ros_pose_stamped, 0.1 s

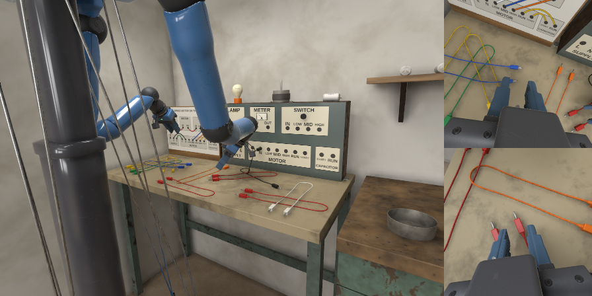R 477 6 58, -26 53 -80, 90 44 0, 30. L 443 250 212, 66 14 -74, 20 -98 0, 26. Base. Camera -366 -645 373, 78 59 -22, 59 -80 -5
right_pose: {position: {x: 0.4767, y: 0.0060, z: 0.0584}, orientation: {x: -0.503, y: -0.805, z: -0.165, w: 0.266}}
right_gripper: {position: 0.0297}
left_pose: {position: {x: 0.4432, y: 0.2496, z: 0.2124}, orientation: {x: -0.929, y: -0.092, z: -0.357, w: 0.037}}
left_gripper: {position: 0.0263}
base: {forward: 0.0000, left: 0.0000, turn_left: 0.000}

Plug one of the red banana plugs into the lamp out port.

right_pose: {position: {x: 0.4760, y: 0.0085, z: 0.0559}, orientation: {x: -0.502, y: -0.807, z: -0.165, w: 0.265}}
